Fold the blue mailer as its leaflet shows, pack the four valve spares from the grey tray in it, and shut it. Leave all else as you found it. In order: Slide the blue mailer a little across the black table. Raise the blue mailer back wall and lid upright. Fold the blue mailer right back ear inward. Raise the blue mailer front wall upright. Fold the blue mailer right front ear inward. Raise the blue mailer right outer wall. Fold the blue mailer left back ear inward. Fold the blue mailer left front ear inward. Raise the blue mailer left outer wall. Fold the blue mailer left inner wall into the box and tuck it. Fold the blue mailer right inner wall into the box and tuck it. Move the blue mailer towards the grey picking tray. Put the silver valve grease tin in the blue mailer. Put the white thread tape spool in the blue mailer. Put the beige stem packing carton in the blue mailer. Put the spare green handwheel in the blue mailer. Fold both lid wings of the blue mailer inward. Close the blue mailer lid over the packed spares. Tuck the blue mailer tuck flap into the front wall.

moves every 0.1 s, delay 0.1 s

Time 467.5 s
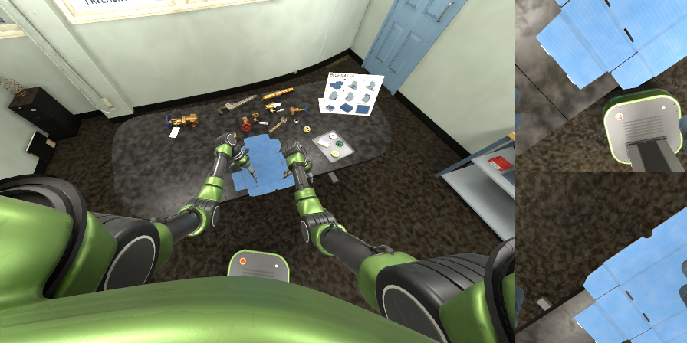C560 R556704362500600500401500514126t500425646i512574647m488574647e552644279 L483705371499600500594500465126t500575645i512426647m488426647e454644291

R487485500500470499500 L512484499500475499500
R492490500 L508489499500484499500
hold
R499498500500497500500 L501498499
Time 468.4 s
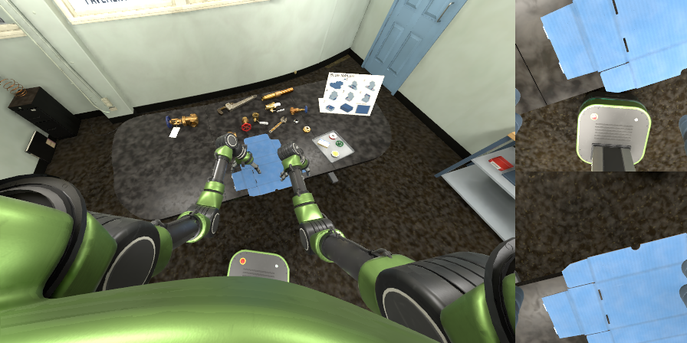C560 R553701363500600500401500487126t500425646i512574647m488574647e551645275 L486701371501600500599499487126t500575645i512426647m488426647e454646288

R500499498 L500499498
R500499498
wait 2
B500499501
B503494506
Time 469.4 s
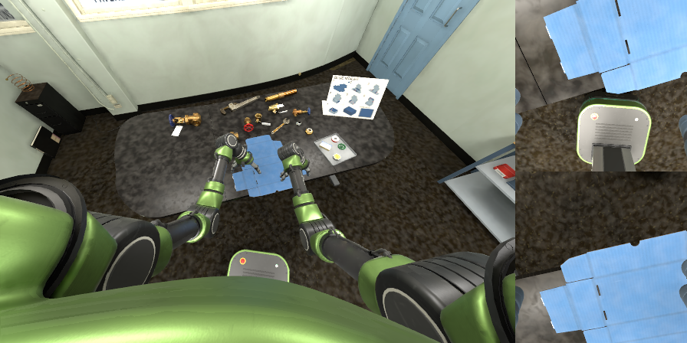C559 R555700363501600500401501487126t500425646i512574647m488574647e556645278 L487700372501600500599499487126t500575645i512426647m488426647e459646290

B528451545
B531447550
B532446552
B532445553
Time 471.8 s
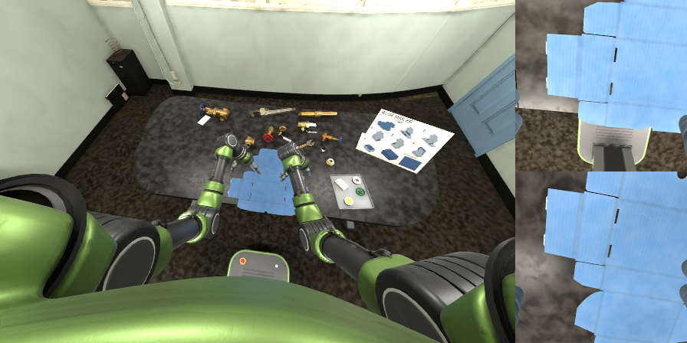C559 R553700362500600500401500487126t500425646i512574647m488574647e552645275 L486700371500600500599500487126t500575645i512426647m488426647e455646288

R500524499e500523502 L500524499e500523502
R500531499e500526502 L500531499e500526502
R500532499e500527502 L500532499e500527502
R500530499e500527502 L500530499e500527502
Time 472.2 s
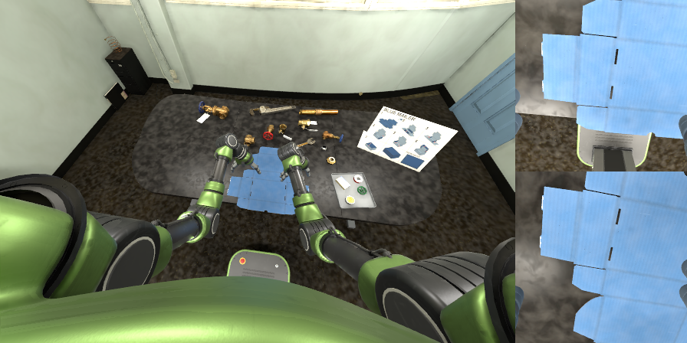C560 R553701362500600499401500487126t500425646i512574647m488574647e551646275 L486701371500600500599500487126t500575645i512426647m488426647e454647288

R500528499e500527502 L500528499e500527502
R500527499e500527502 L500527499e500527502
R500527499e500527502 L500527499e500527502
R500527499e500527502 L500527499e500527502
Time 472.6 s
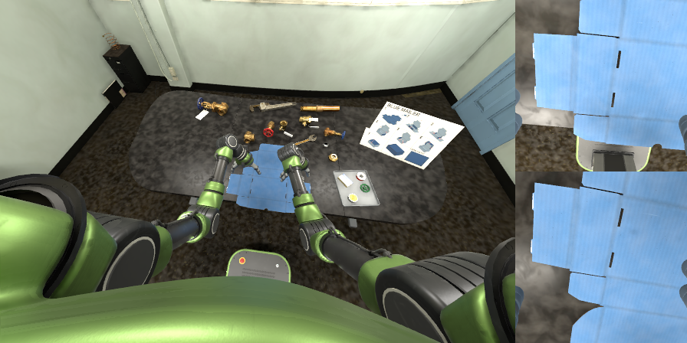C560 R553702363500600500401500487126t500425646i512574647m488574647e551646275 L486702371500600500599500487126t500575645i512426647m488426647e454647288

R500527499e500527502 L500527499e500527502
R500527499e500527501 L500527499e500527502
R500527499e500527501 L500526499e500527502
R500526499e500527501 L500526499e500527502
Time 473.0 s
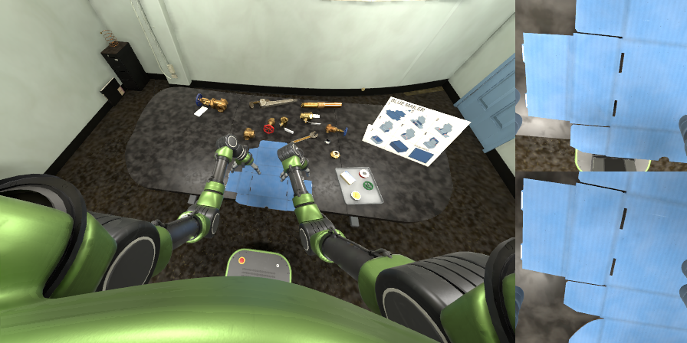C560 R553702363500600500401500487126t500425646i512574647m488574647e551646275 L486702371500600500599500487126t500575645i512426647m488426647e454647288

R500526499e500527501 L501526499e500527502
R500523499e500527501 L501523499e500527502
R500517499e500524501 L500517499e500524502
L500509499
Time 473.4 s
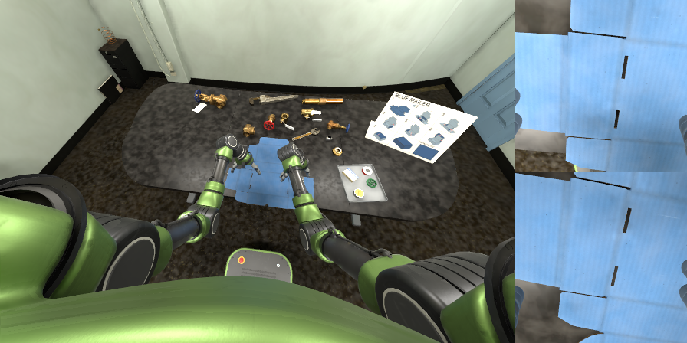C560 R553702363500600500401500487126t500425646i512574647m488574647e551646275 L486702371500600500599500487126t500575645i512426647m488426647e454647288

hold
R500501499
hold
hold
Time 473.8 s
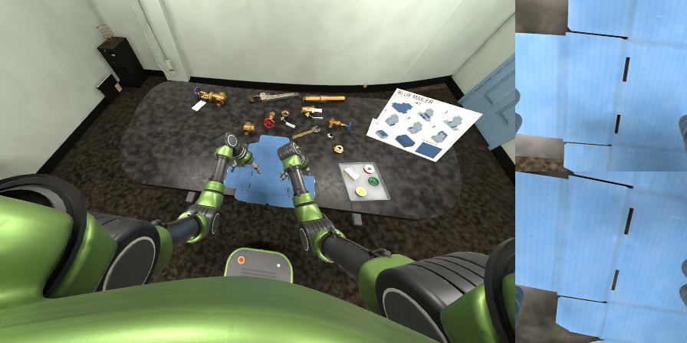C560 R553700363500600500401500487126t500425646i512574647m488574647e551645275 L486700371500600500599500487126t500575645i512426647m488426647e454646288

hold
hold
R501516499 L501517500
R502532498 L502532500500501500500
R502540498 L502540500
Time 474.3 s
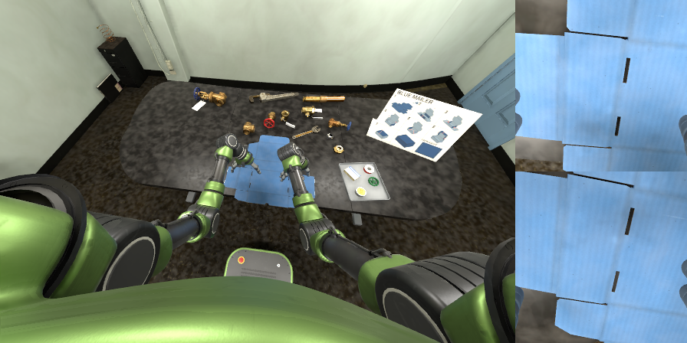C559 R553703363500600500401500487126t500425646i512574647m488574647e551645275 L486703371500600500599500487126t500575645i512426647m488426647e455646288

R501538498501501500500 L501538500
R500532499 L501532500
R500526498 L500526500
R500517498 L500517499
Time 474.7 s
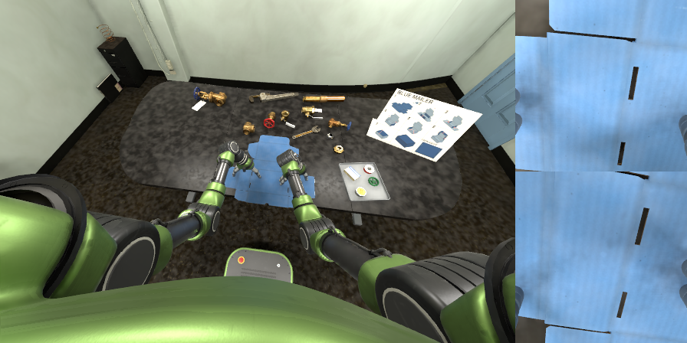C560 R553716362501600500401501488126t500425646i512574647m488574647e551645276 L487716372500600499599500486126t500575645i512426647m488426647e455645290

R500509496 L500509497
R498506485500500500500 L498506485
R496506472 L496506473
R494506461 L494506461
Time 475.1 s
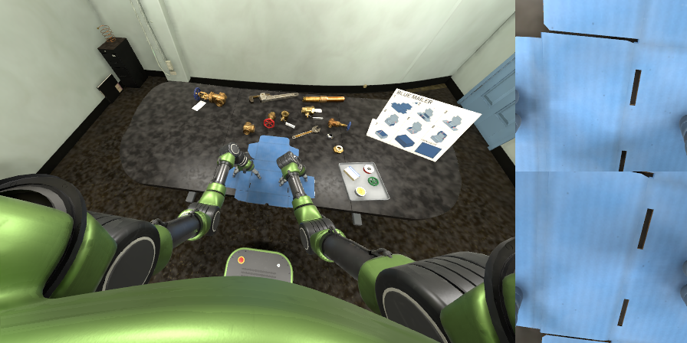C559 R553717362500600501401500488126t500424645i512574646m488574646e551645276 L486717371500600501599500486126t500575645i512425646m488425646e455645290

R494506454 L493506454
R494506452 L492506451i500502501m500502501
R494505453t500502501 L493506453
R496505465i500498501 L495506465
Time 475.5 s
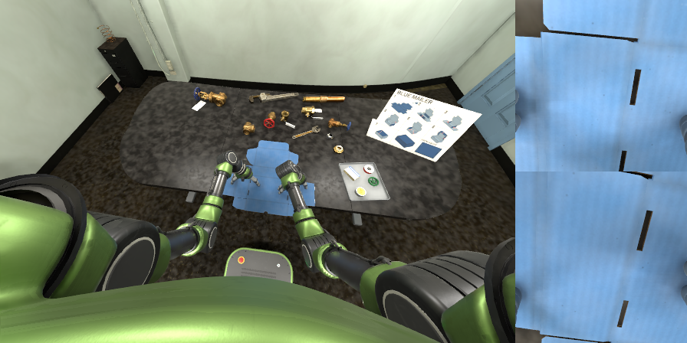C559 R551717348500600501401500488126t500424645i512575646m488575646e553650262 L484717357500600501599500486126t500576645i512425646m488425646e452651275

L497506478
Rm500499501 Lt500499501m500503501
Rt500503501m500498501
Ri500497501 Lt500498501i500503501
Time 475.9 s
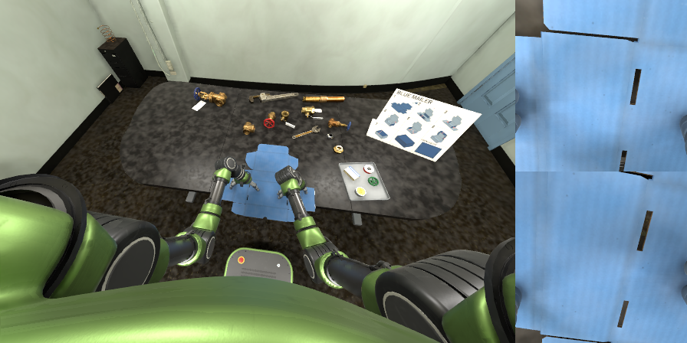C559 R550717343500600501401500488126t500424645i512575646m488575646e554651258 L484717353500600501599500486126t500576645i512425646m488425646e452651270

hold
hold
R500494496t500510501i500490501m500490500 L500494494t500491500i500509501m500510501
R501484497499500501500t500514501i500486501m500487501 L501484492500500500500t500487500i500513500m500513500
R505477505500502507500m500487500 L508480487506501499500i500513500m500513500
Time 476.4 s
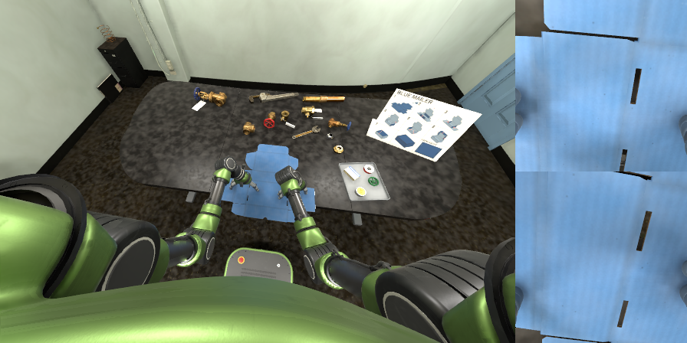C559 R550715342499600500401500488118t500432646i512567647m488567647e554651256 L484715351500600500599500486119t500569646i512433647m488433647e451652269

R510476514500504515500t500511500i500489500m500489500 L515481480513502499500t500489500i500510500m500511500
R515480523501506522500t500510499i500490499m500490499 L523488472518503499500t500489500i500511500m500512500
R518485529501508528500t500510500i500490500m500489500 L527493467522504499500t500488500i500512500m500512500
R520487532501509531500t500511500i500489500m500489500 L529496465524505498500t500489500i500511500m500511500
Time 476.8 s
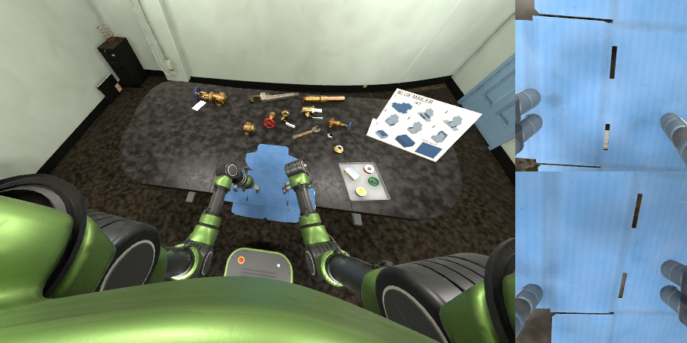C559 R553709347483599501402483492095t500443646i512555647m488555647e555651259 L489711346501599514599501484095t500557646i512444647m488445647e450653259

R521489534502509532500t500507500i500495500m500494500 L530498464524505498500t500494500i500504500m500504500
R521489534502509532500t500519499i500485500m500485500 L530499463525505498500t500481499i500514500m500515500
R521489534502510532500t500501500i500499500m500499500 L530499463525504498500t500498500i500502500m500502500
R521489534502510532500t500512499i500489500m500490500 L528500464525504498500t500487498i500511499m500511499
